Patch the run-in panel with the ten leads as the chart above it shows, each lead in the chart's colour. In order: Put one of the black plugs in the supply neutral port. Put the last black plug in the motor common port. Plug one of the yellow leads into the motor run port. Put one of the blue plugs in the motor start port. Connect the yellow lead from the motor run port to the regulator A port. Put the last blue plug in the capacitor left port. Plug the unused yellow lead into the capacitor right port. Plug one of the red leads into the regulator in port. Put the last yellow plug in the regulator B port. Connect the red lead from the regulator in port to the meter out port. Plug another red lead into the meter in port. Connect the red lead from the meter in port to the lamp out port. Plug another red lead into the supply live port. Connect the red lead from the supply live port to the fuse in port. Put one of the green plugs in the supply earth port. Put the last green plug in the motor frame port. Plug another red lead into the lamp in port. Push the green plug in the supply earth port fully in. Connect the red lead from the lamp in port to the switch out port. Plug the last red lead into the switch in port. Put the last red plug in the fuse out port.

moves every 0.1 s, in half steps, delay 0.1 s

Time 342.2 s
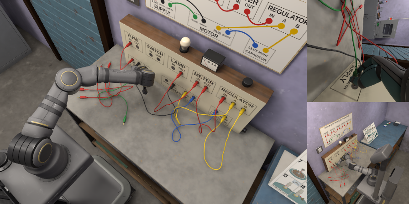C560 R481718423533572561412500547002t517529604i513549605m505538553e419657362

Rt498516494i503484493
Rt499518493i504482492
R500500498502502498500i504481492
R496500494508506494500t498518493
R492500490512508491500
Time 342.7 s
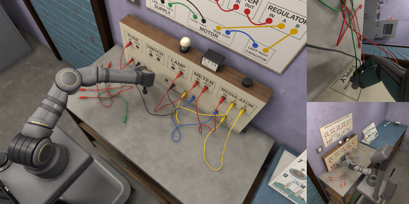C560 R481718423533572561412500547001t516529604i513548605m505538553e419657362

R489498488516510489500
R491498488514510489500
R496500492512510489500
R498500496508508494500
hold
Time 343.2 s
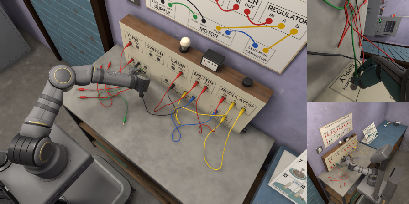C560 R480718421542564565415502553001t513529604i513548605m505538553e413654364

R500498500502502498500
hold
hold
hold
R502502498500508500500
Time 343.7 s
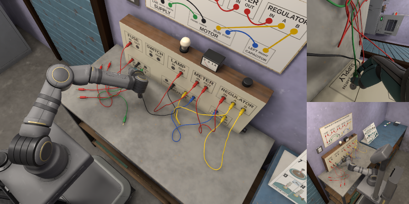C560 R480717421544561565416502555001t513529604i513548605m505538553e412654364

R502504498500514500500
R502504500500514500500
R502502502
R504500506
R506498506
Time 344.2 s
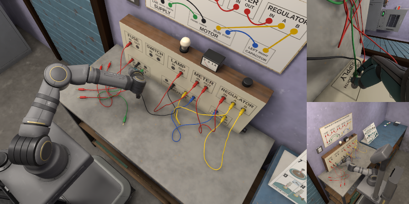C560 R480718421549562562420502560001t513529604i513548605m505538553e410653364

R508498506
R506498506
R506498506
hold
R504498502
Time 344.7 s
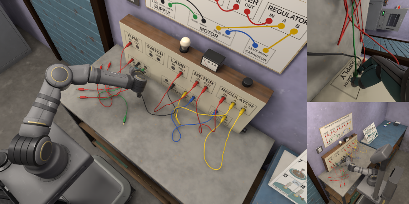C560 R481718423549562562420502560001t513529604i513548605m505538553e411654364

R504500502
hold
hold
R502498500
hold
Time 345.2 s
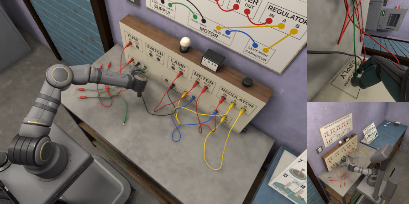C560 R482718423549562562420502560001t513529604i513548605m505538553e411654364

hold
R504498502i504480491
R506500504t502519492
hold
R508502504
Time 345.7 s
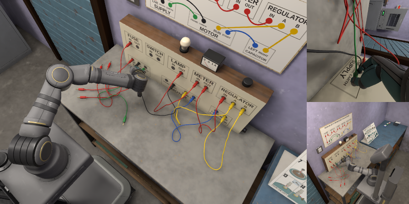C560 R482718423549562562420502560001t513529604i513548605m505538553e412654364

R506502506
R506502508
R502500508
R502496506
R504496504
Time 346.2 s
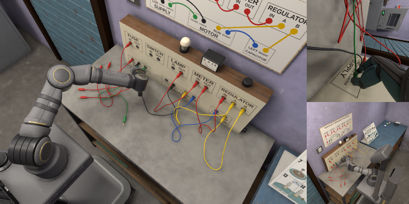C560 R483718424549562562420502560001t513530604i513548605m505538553e412655364

R506496502
R506498502
hold
hold
Rt502514495i503484494
R502500500498500502500t501505498i501495498
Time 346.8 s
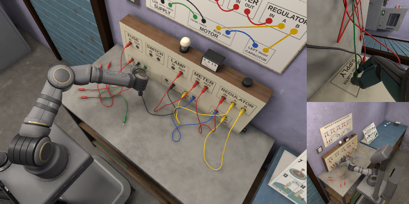C560 R483718425549562562420502560001t513530604i513548605m505538553e413655364

R498498496490500508500t500499500i500501500
R494496490483500517500t499499500i499501500
R489494484473500525500t499498500i499501500e506498498
R487492481469498527500t500498500i499502500
R489494482475500521500t500497500i499503500
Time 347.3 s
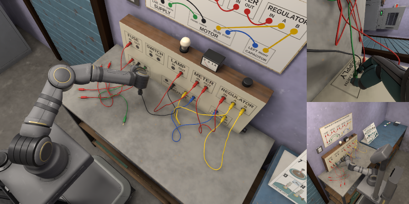C560 R482718424544569557420501560004t513527604i513551606m505538553e413654363

Ri500503499
Rm500500502
Ri500502500m500497504
Rt500499500m500500505
Rm500498505
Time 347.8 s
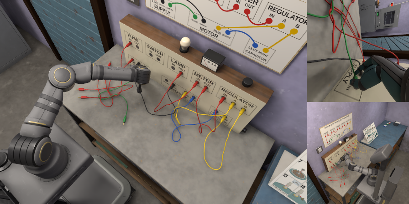C560 R480717421537579549420500560008t512525604i513554605m505537554e414654363

Rt500504500i500495500m500501507
R500498498t500504501m500500505
Ri500494500
R500498498502498500500t500504500i501494500
R500498498t500505500i501495500
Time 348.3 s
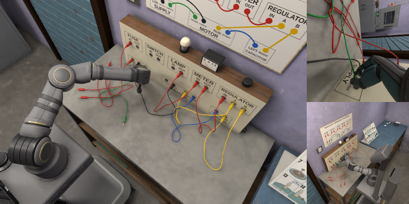C560 R480717421537579549420500560003t512527605i513551606m506536562e414654363

Rt500505500i501494500
Rt500505500i500499500
Rt501507497i501491496m500500499
R504498502t501512495i502485493m500500497
R508498508t501515494i503483492
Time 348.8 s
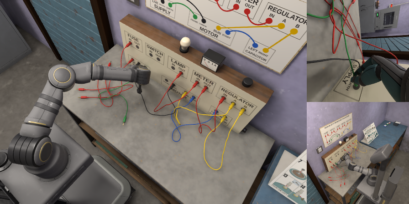C560 R480717421537578550419500559000t513531605i513547607m505536562e414654363

R511498512t502516494i503484493m500500497
R511498514t501517493i503483492m500500497
R513498513t501519492i502480491
R513498511t501522490i503477488m500500497
Rt501524489i504475487
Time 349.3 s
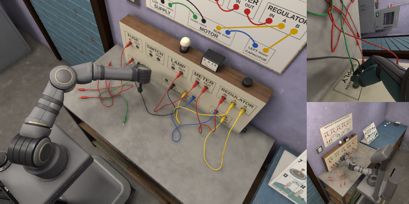C560 R481717422536579550419500559000t515533604i515546605m506536557e416655363

R510498510500502500500t501526487i505472485m500500497
R508496510
R508496508
Ri505473484m500501498
hold
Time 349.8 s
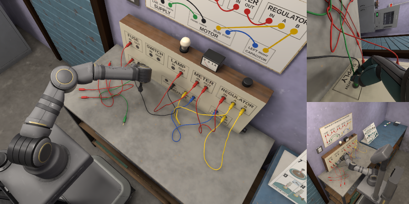C560 R481717423536579549419500559000t516532604i515545606m506537553e416655363

hold
R510498508t502531483i506470481
R512498509i506469481
R514498509i506469480
R514496509
R515496511
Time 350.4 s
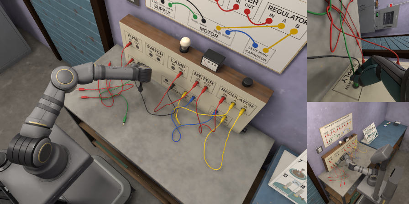C560 R481717423536579549419500559000t517534604i515542605m506537553e416655363

R511490512
hold
R512488509
R512490509
R512492507
hold
R512490507
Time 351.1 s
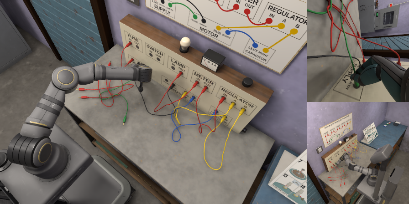C560 R481718423536580549419500559000t518535604i515541604m506537553e417656363

hold
hold
R506494500t498525486i504476484m500500501
R500498492t496510495i501491495m500499504
R498498490t495492500i499510500m500500505
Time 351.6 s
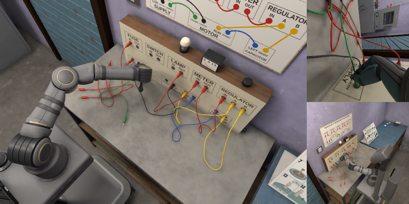C560 R481718423536579549419500559000t518535603i515541604m506538553e417655363

Rt495485501i498516501m500498507
R498494492t496483501i498518501m500500504
R498492492i498514501
R493480486t499495500i499505500m500500502
R489462478500504500500t500500501i500499500m500500502
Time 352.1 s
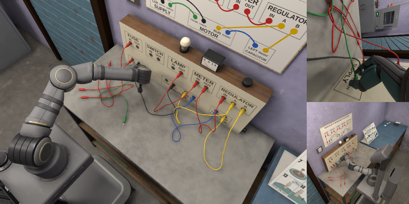C560 R481717422537579550420500560015t513520604i513559605m506536560e415654363

R480448463500524498500t500501500i500498500e438450501
R474444451500548498500m500500502e402436499
R467452441500568498500t500501500e377434492
R467462439500576498500e371440482
R469474437500578498500e375452476
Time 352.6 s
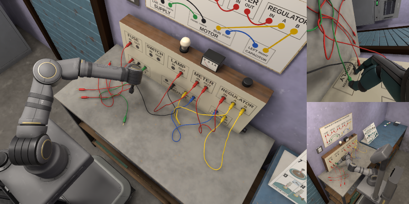C560 R477709415547578541433501574015t512520604i512559605m506536562e402645363

R471482439498580498500e382464470
R473490441498580498500e388474467
R475496443498580498500e398482463
R479500445500580498500e410486462
R479504445500580496500
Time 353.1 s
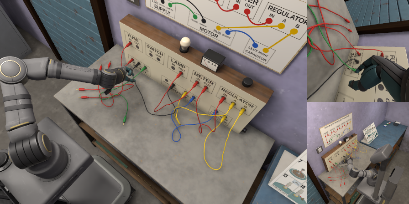C560 R472705402562578510482502598015t513520605i512559605m506536563e379637357

R481506445498580496500
R483510445496582498500
R485510447498580496500
R488504451500580494500
R486500453500578494500
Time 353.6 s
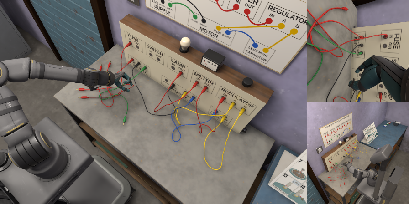C560 R468708389558577474537503593015t513520605i512559605m506536563e374627347

R484502449500580496500
R483510443498580498500
R483516441498580498500
R487524441498580498500
R489530440498580498500
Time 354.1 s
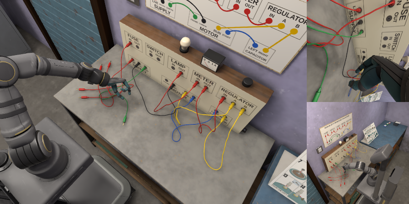C560 R464709378539575447580501560015t513520605i512559605m506536563e386619343

R491540442498580498500
R493548444498578498500
R496554454498564498500
R498556464500546500500
R501540476
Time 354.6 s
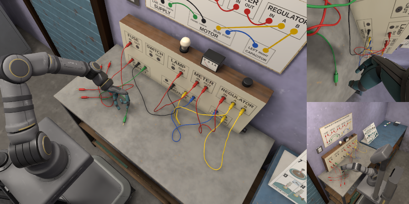C560 R461717366507574433599500510015t513520605i512559605m506536563e389627352

R501522488500510500500
hold
hold
hold
R506514492500510500500
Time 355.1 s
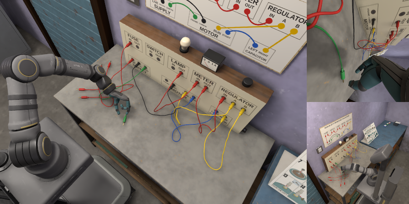C560 R460722364500574433600500499015t513520605i512559605m506536563e391631355

R509530486500520500500
R511548481500530502500
R509556484502530502500
R507552486502522502500
R504540490
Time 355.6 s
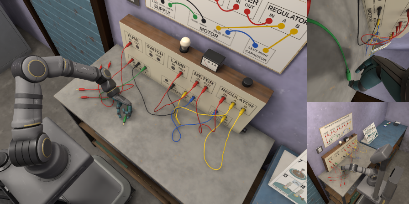C560 R461729361490574434599500484015t513520605i512559605m506536563e395636359

R502524494500504500500
R502510498
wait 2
Rt502503500i501497500
Rt501505500i500495500
hold
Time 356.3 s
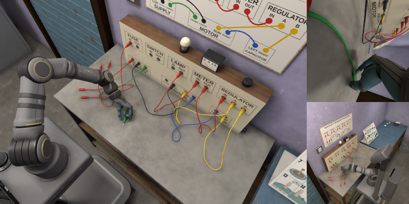C560 R461733360487574434598500481015t511520605i512559605m506536563e397640361

R500504500t501505500i501494500
Rt501505500i501493500
Rt501505500i501492500
R500504498t501505500i501491499
Rt501505500i502489499
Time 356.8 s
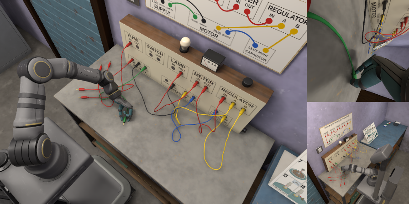C560 R462733360488574434598500481007t512526605i512557607m506536563e397640361

Rt501505500i502488499
Rt501505500i502488499
hold
Rt501506498i502486496m500501499
Rt502511496i503481494m500500497
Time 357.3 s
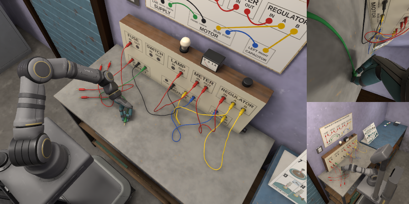C560 R462733360488574434598499481001t512531605i512553607m506536563e397640361

Rt502516493i504477491
Rm500500497
Rt502516494i504477492m500500497
R498508500
Ri503476491m500500497
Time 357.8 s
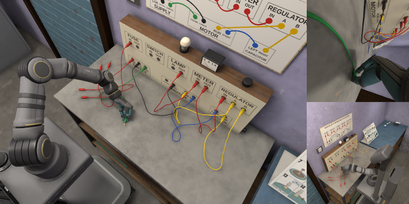C560 R462732360488574434598499481000t513532604i514552607m506536559e397640361

hold
hold
R498504500m500500497
R498490502
R498470504500496502500
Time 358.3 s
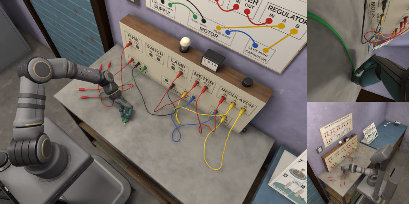C560 R462733360488574434598499481000t512532604i513551607m506537556e397640361

R504444510498478504500
R513426513496456504500t502512496i501483494m500501499
R521424519494436506500t502508497i500487496
R529434523492426506500
R535448526490424506500t502511497i502488497
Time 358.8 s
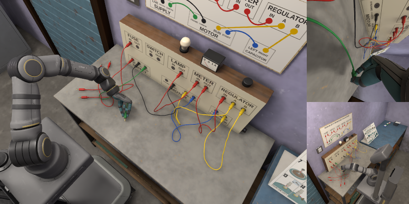C560 R463723362499573432600501500001t512530605i513550607m506537553e393632356

R539460528490424506500m500500501
R543470528490422506500
R545476528490422506500
R547482526492422506500t501513496
R547488526492422506500t501514495i502487496
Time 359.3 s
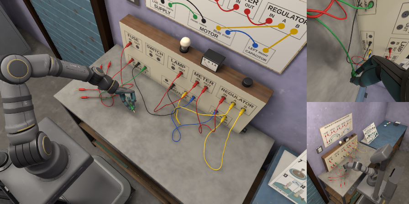C560 R472714368532569436586507551002t513529605i513549607m506537554e390624349

R547492526492422506500t501516495i502485495m500500499
R547496522490424506500t502517494i503484494e430580551
R545494522490424506500t502518493i503482493e427618570
R545490526490422506500t502518493i504480492e453622570
R547486530492420506500e503594556
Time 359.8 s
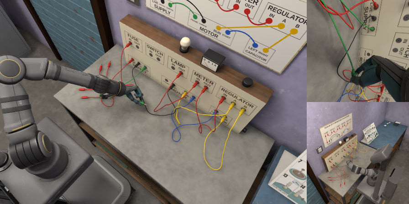C560 R483713373558568455548515586001t513530605i514550607m506537553e382631354

R549488530494420506500i504480493e548558540
R551492528494420506500e579532528
R553494528494422506500e599518519
R553496530492422506500e611512511
R554500532492422506500e618516504
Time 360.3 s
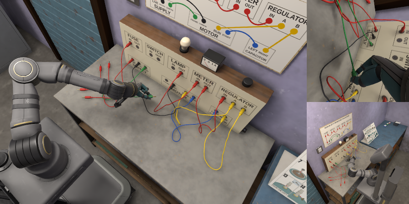C560 R493711380571569488496522598001t514530605i513550607m506537553e389644362

R552504536492422506500
R550508540492422508500
R546516546492422508500
R541522552492424508500
R528528551494440506500
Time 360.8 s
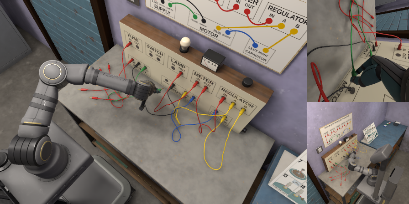C560 R503712389565573521446526580001t514530605i513550607m506537553e413648362

R516528547496460502500
R506520534500478502500
R501510518500490500500t500515495i503482494
Rt499510497i502486496
Rt499509497i502488496
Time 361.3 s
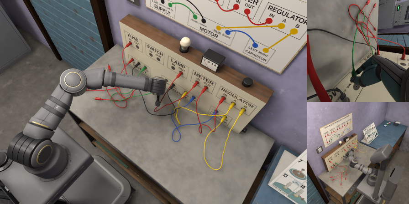C560 R506717398555575537424526560001t514530605i513550607m506537553e426655359

Rt500510497
Rm500500501
R504498504500502500500t500513496i502486496
R506496510
R511496516502504500500m500500499
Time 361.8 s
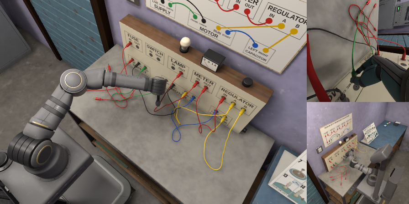C560 R506717398555575537424526560001t513530605i513550607m506537554e426655359

R513498515
R511498514
R510500510
R508500508
R506502504
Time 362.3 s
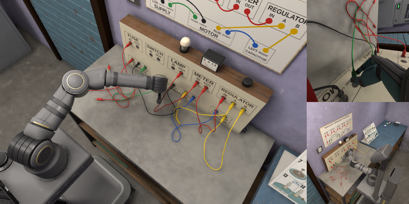C560 R508716401556575536425526561001t513530605i513550607m506537553e427656358

R504502504
R504502502
R504502502
hold
hold
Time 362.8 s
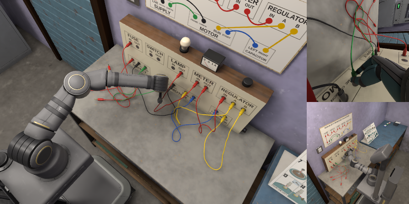C560 R509717402556575536425526561001t513530605i513550607m506537553e428657358

hold
R496498492502500498500
R489498486
R489498484504500496500e478492509
R491498486506502496500e480496509
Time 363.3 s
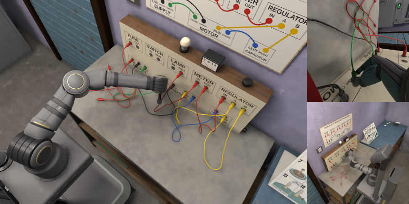C560 R508717401556574537426526562001t512530605i513550607m506537553e428656358

hold
R498500496
hold
hold
hold
R498498496498492500500
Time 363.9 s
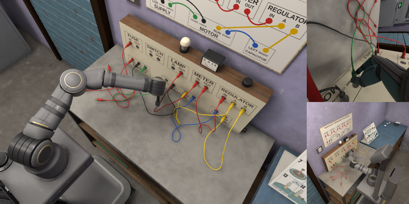C560 R507717400558572538427526563001t512530605i513550607m506537553e425656359

R498498492496486502500
R498498492496484502500
R498500494496486504500
hold
hold
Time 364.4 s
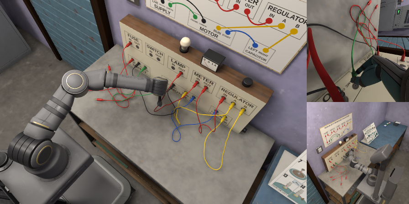C560 R507717399554573541422526557001t512530605i513550607m506537553e427656358

Rt502513495
hold
hold
hold
R500500498498492500500
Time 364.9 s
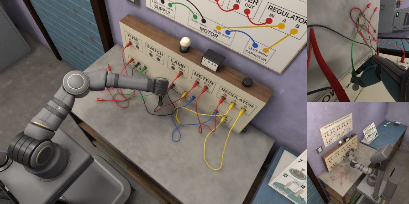C560 R507717399553574541421526555001t513530605i513550607m506537553e428656358

R500500494498486502500
R500502492496480502500
R502502490496480504500
R504502496496482504500
R506500502498486502500
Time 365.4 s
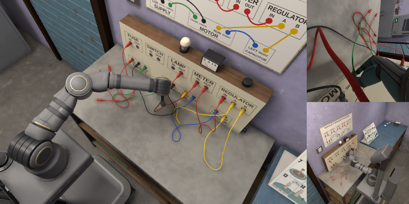C560 R506717398548575544416526548001t513530605i513550607m506537553e431657356

R506500506498490502500
R506500506
R506500508
R508498508
hold
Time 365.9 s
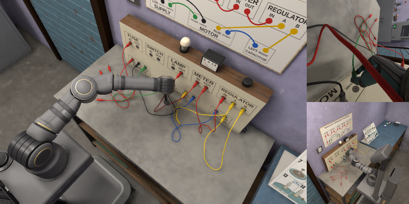C560 R507717399544577546413525541001t513530605i513550607m506537553e435659354

R506496506
R504494506
hold
R502494504
R502496502
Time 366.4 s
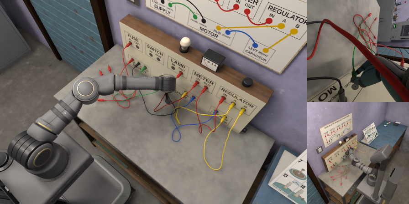C560 R508717400544577546413525541001t513530605i513550607m506537553e436660353

R502498502
hold
hold
hold
R496498496500506500500
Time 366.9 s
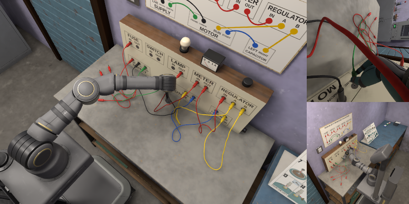C560 R509717401544577546413525542001t513530605i513550607m506537553e436660353

R492500492500512500500
R492500492498516500500
R494500494498514502500
hold
hold
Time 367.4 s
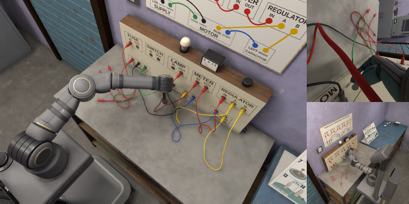C560 R507717400547577542416525548001t513530605i513550607m506537553e433658355

hold
R496498496494506504500
R494498492488512509500
R492496492483516513500
R494496494481516515500
